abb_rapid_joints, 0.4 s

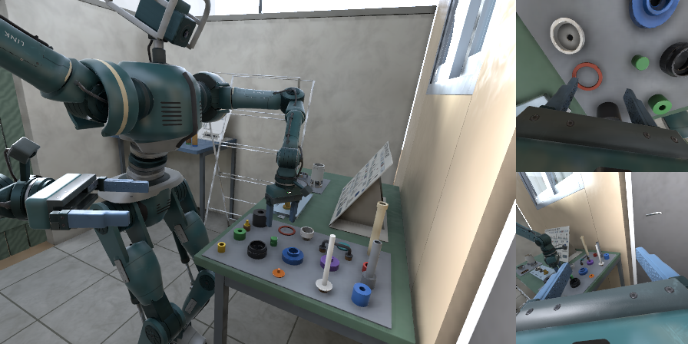R joints -2 125 -67 129 68 71 4, 320 -362 264, 82 57 -4, 57 -82 0, 110. L joints 94 25 -122 100 89 -59 38, 425 97 46, -1 -2 -100, -59 -81 2, 78. Torso joints 405. Base. Camera 666 -632 458, -40 86 -31, 90 44 7
T_ROB_R: MoveAbsJ [-2.1,125.2,-66.8,129.2,68.5,71.5,4.0], vmax, fine, tool0;
T_ROB_R: g_MoveTo 110.0;
T_ROB_L: MoveAbsJ [94.0,25.1,-121.8,100.0,89.1,-58.7,38.0], vmax, fine, tool0;
T_ROB_L: g_MoveTo 78.4;
Set_torso [405.5];
Set_base [0.0,0.0,0.0];

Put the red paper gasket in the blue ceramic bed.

T_ROB_L: MoveAbsJ [93.5,27.5,-121.6,97.3,90.3,-58.9,32.7], vmax, fine, tool0;
Set_base [-0.1,0.0,0.0];
